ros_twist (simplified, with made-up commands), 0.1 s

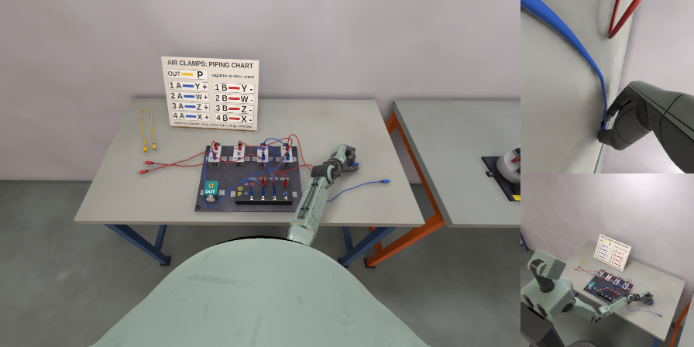R 692 -394 13, 10 -86 -50, 99 10 2, 10, tips 19 35 149, 21 76 150, 8 53 90, -13 48 80. Base. Head 0 56. Camera 100 0 811, 56 0 -83, 0 -100 0

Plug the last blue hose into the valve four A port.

twist: {linear: {x: 0.000, y: 0.000, z: 0.000}, angular: {x: 0.00, y: 0.00, z: 0.00}}
gripper: {position: 0.002}
thumb: {thumb_x: 0.000, thumb_y: 0.000, thumb_z: 0.000}
index: {index_x: 0.000, index_y: -0.011, index_z: 0.002}
middle: {middle_x: 0.000, middle_y: 0.000, middle_z: 0.000}
ring: {ring_x: 0.000, ring_y: 0.000, ring_z: 0.000}
cmd_vel: {linear: {x: 0.000, y: 0.000}, angular: {z: 0.00}}
head: {pan: 0.00, tilt: 0.00}
